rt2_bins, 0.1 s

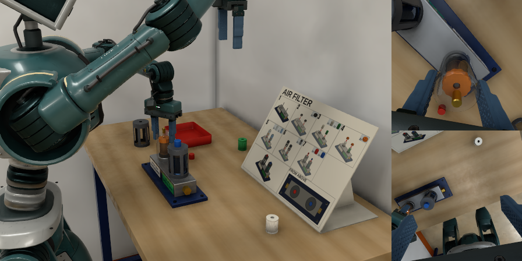R 479 -27 477, 0 0 -100, 0 -100 0, 110. L 350 244 131, 0 0 -100, -71 71 0, 51. Base. Camera 156 -1096 674, 20 91 -36, 98 -22 -1

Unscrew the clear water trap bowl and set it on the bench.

0 128 128 128 128 128 128 0 128 128 128 129 129 171 159 128 128 128
